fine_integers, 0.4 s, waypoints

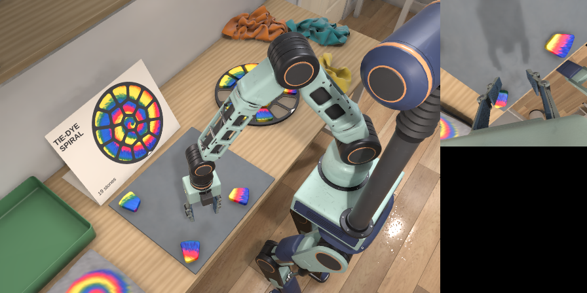R 313 310 78, 0 -1 -100, -52 -85 0, 68. Base. Camera -95 760 1224, 36 -47 -80, -79 -61 0
31343,31032,7835,30190,-8505,49,6766,0,0,0

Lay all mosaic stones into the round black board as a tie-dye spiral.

29901,38229,6877,30081,-9000,-31,6766,-22,3,0
